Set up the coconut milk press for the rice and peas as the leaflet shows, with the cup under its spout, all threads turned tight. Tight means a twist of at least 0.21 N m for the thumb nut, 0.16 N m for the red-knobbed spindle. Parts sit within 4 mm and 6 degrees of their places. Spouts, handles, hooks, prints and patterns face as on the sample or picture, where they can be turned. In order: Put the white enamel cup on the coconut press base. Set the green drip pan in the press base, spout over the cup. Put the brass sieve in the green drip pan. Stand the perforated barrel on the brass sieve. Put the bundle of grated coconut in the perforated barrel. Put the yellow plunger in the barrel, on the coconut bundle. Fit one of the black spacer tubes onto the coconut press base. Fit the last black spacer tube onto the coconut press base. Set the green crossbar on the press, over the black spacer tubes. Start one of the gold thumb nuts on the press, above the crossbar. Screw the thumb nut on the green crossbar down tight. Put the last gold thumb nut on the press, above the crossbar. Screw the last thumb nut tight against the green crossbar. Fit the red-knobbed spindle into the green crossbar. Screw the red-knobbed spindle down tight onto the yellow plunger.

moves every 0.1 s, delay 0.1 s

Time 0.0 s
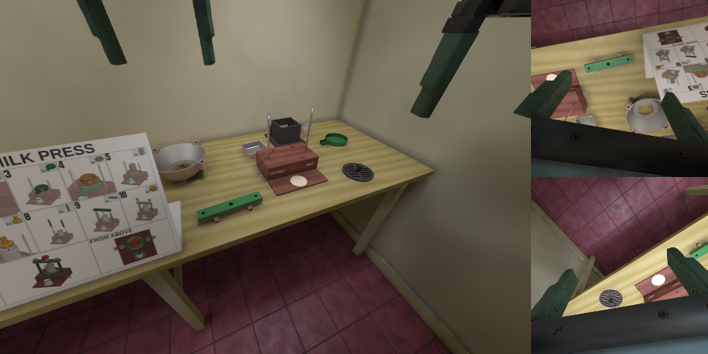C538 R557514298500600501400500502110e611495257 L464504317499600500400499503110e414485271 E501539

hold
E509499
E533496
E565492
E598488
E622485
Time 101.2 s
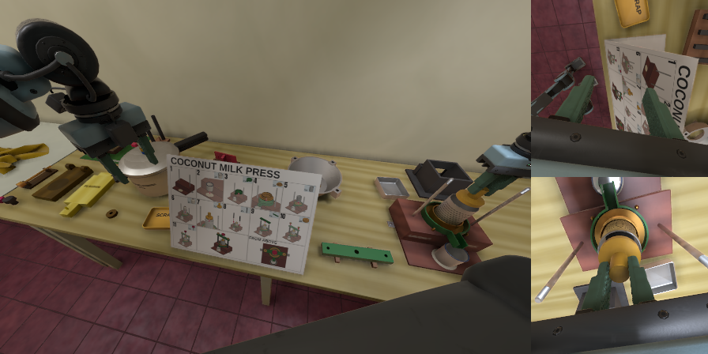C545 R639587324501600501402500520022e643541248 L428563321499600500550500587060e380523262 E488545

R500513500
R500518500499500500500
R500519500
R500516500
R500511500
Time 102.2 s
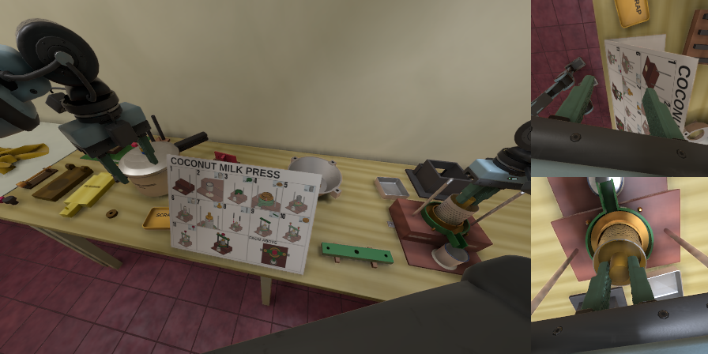C545 R639597325501600500402500520022e643542248 L428563321499600500550500587060e380523262 E488545

hold
hold
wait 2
R500485500
R500470500
R500457500
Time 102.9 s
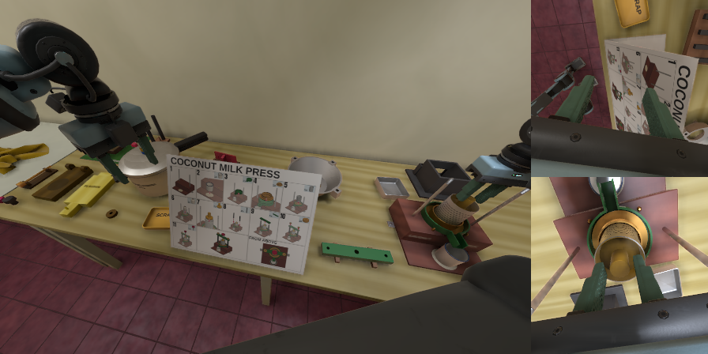C545 R639592325501600500402500520034e642542248 L428563321499600500550500587060e380523262 E488545

R500451500
R499457500
R499469500
R500484500
hold
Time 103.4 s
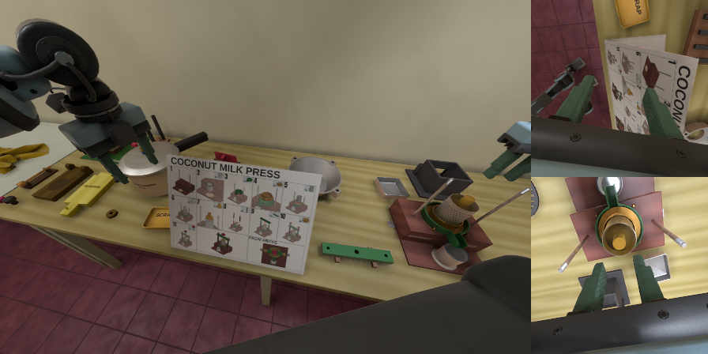C545 R639571325501600500402501520034e642539251 L428563321499600500550500587060e380523262 E488545

hold
R500500500
hold
B501500501
B503503502
B506506504
B510509506
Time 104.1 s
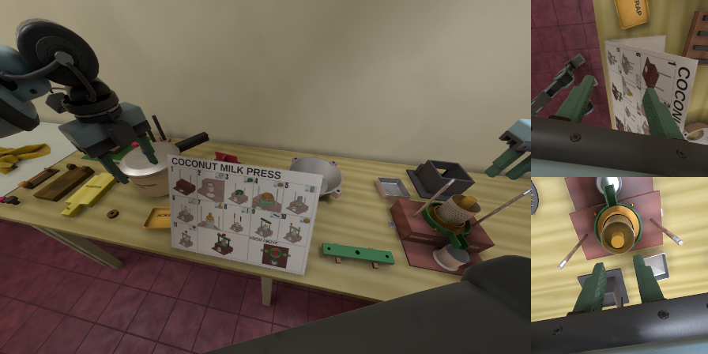C545 R639571325501600500402501520034e642538251 L428563321499600500550500587060e380523262 E488545

B514512508
B516516510
B519519511
B522521513
B525524515
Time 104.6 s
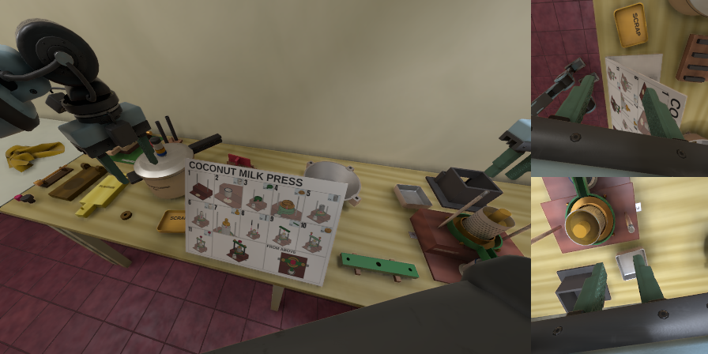C545 R639571325501600500402501520034e643539250 L428563321499600500550500587060e381523262 E488545

B527526517
B530528518
B532531520
B533533521
B535534522
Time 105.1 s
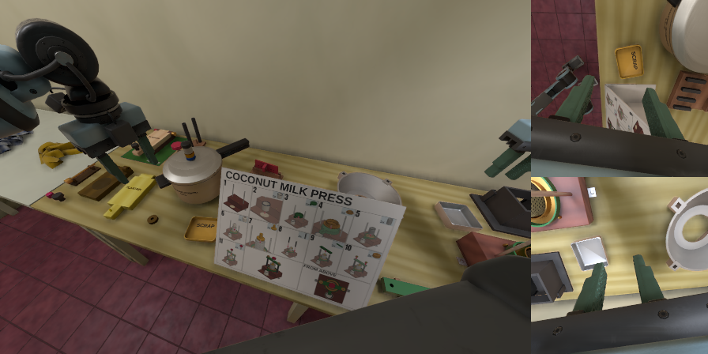C545 R639571325501600500402501520034e644538248 L428563321499600500550500587060e382523262 E488545

B537536522
B538537523
B539538524
B540539525
B540540525
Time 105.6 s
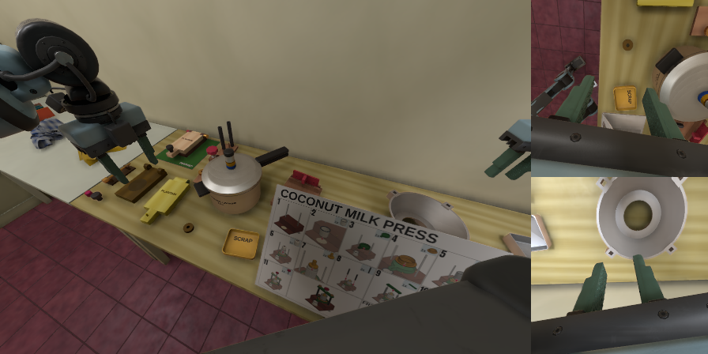C545 R639571325501600500402501520034e645538248 L428563321499600500550500587060e383523261 E488545

B540540525
B540539525
B540539525
B539538524
B538537523
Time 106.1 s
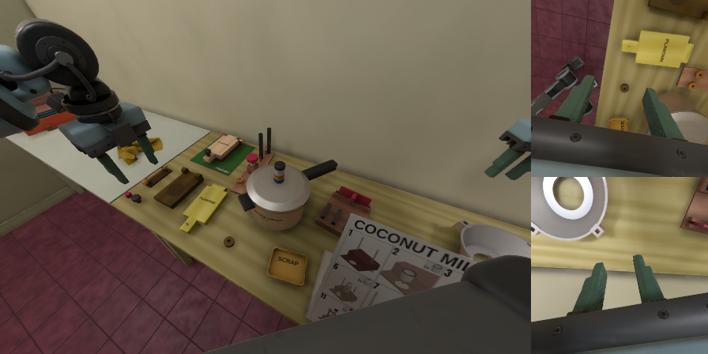C545 R639571324501600500402501520034e645538248 L428563321499600500550500587060e383523261 E488545

B538537523
B536535523
B534533521
B532532520
B531530519
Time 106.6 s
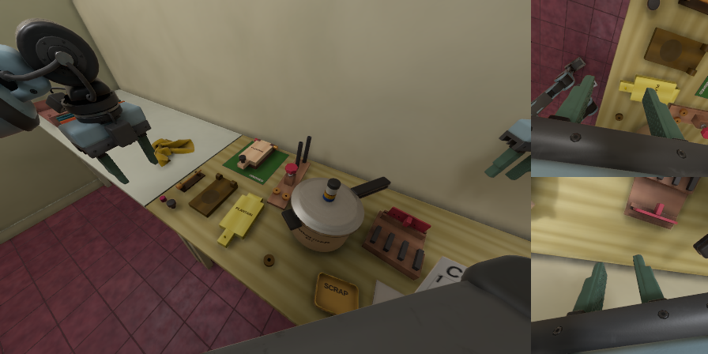C545 R640571324501600500402501520034e644538248 L428563321500600500550500587060e383523261 E488545

R500500499 B529527518
B526525516
B523522514
B520519512
B517516510
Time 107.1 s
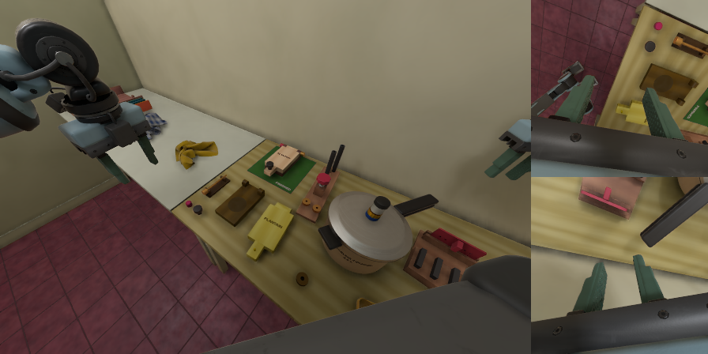C545 R640571324501600500402501520034e644538249 L428563321500600500550500586060e382523262 E488545

B514514509
B511511507
B508507505
B505504503
hold
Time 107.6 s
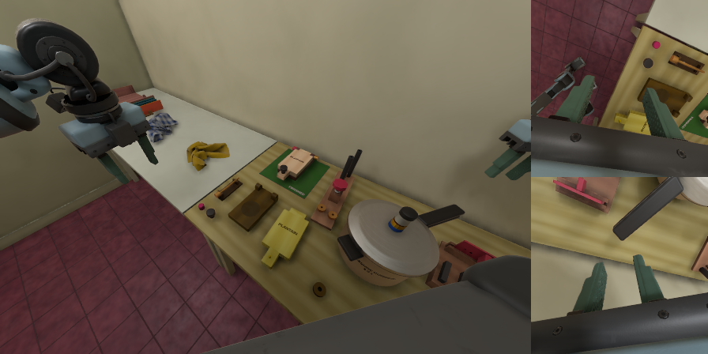C545 R640571324501600500402501520034e643538250 L428563321500600500550500586060e381523262 E488545

hold
hold
hold
hold
R492497507
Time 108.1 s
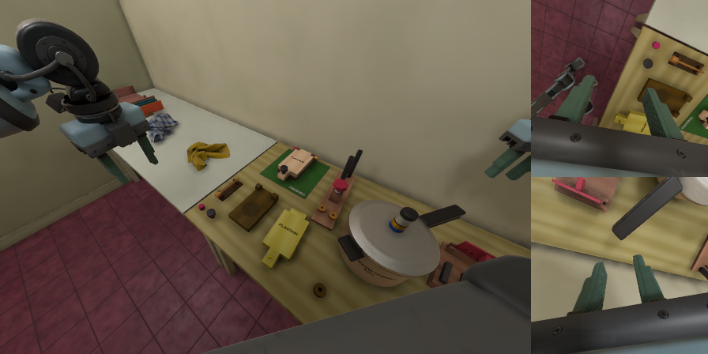C545 R639571324501600500402501520034e642538251 L428563321499600500550500587060e380523262 E488545

R483494515500501500500
R473498525500502500500
R465505532500503500500
R460511537500504500500
R458514539500504500506
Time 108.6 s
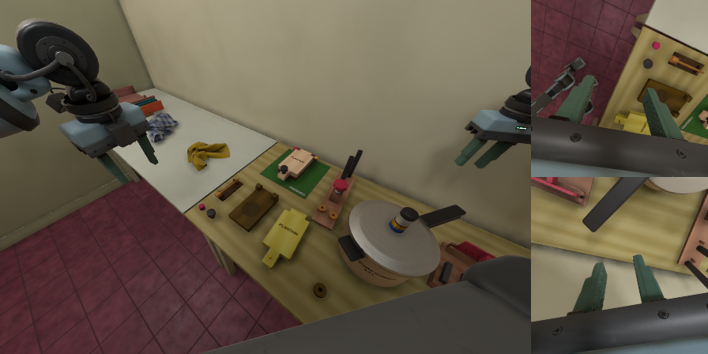C545 R626571337501600500403501523034e638535261 L428563321499600500550500587060e380523262 E488545

R456516539501503500500
R456516540501503500500e475491539
R456516540501503500500
R457515539501503500500
R457517539500504500500
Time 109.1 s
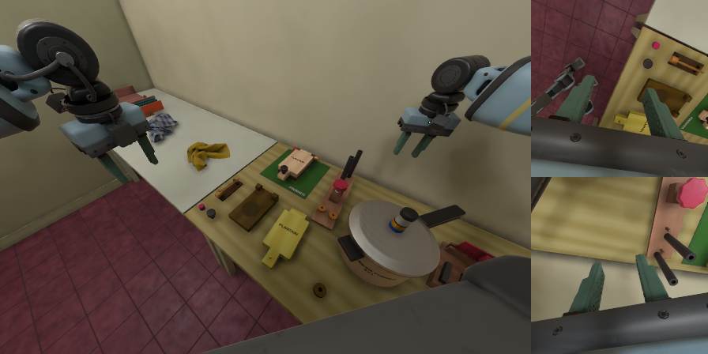C545 R602580359501600500404501529040e625530283 L428563321499600500550500587060e380523262 E488545

R458518539501504500500
R461520535501503500500
R467520529501502500500e461505526
R477518521501501500500
R486514514501501500500
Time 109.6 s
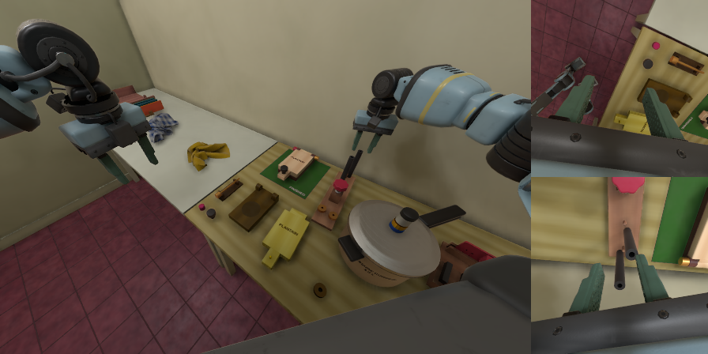C545 R581591377500600500406500535040e602533302 L428563321499600500550500587060e380523262 E488545

R494508507
hold
hold
hold
R500500500
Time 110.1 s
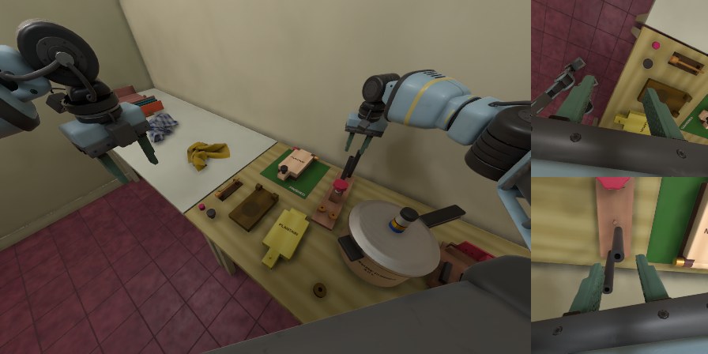C545 R578594380500600501406500535040e597535305 L428563321499600500550500587060e380523262 E488545

hold
hold
R501500499
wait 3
R500508500
R500517499
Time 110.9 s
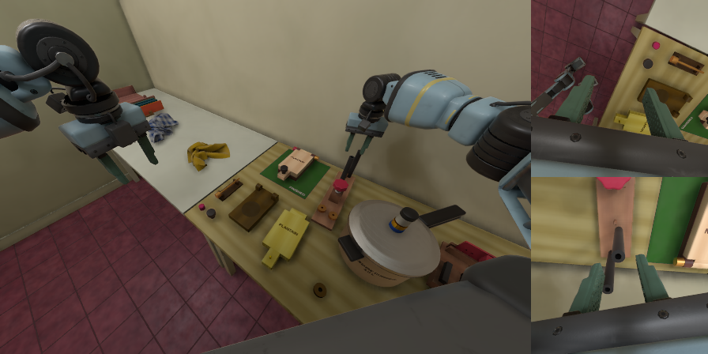C545 R579594380500600501406500535040e597535305 L428563321499600500550500587060e380523262 E488545

R501525499
R501527500
R500524500
R500517500
R500509499
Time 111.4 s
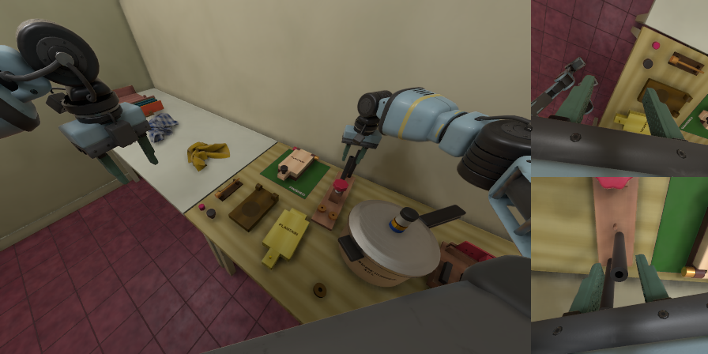C545 R579606379500600501406500535040e597541305 L428563321499600500550500587060e380523262 E488545

hold
R500500500
R500500500499500500469
hold
hold
